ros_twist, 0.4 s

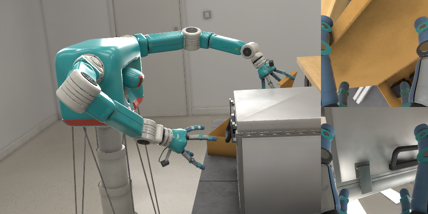R 421 -298 241, 79 46 -42, -3 71 71, 126, tips 0 -73 123, 72 0 123, 0 72 123, -72 0 123. L 718 303 298, 58 -19 -79, -32 -95 0, 126, tips 0 73 123, 75 0 122, 0 -73 123, -73 0 123. Camera 582 -1704 752, -20 95 -25, 98 18 -8

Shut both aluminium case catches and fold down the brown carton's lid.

right_twist: {linear: {x: -0.051, y: -0.069, z: -0.026}, angular: {x: 0.00, y: 0.00, z: 0.00}}
right_gripper: {position: 0.126}
right_thumb: {thumb_x: 0.000, thumb_y: 0.000, thumb_z: 0.000}
right_index: {index_x: 0.000, index_y: 0.000, index_z: 0.000}
right_middle: {middle_x: 0.000, middle_y: 0.000, middle_z: 0.000}
right_ring: {ring_x: 0.000, ring_y: 0.000, ring_z: 0.000}
left_twist: {linear: {x: -0.128, y: 0.044, z: 0.033}, angular: {x: 0.00, y: 0.00, z: 0.00}}
left_gripper: {position: 0.126}
left_thumb: {thumb_x: 0.000, thumb_y: 0.000, thumb_z: 0.000}
left_index: {index_x: -0.003, index_y: 0.000, index_z: 0.002}
left_middle: {middle_x: 0.000, middle_y: 0.000, middle_z: 0.000}
left_ring: {ring_x: 0.000, ring_y: 0.000, ring_z: 0.000}
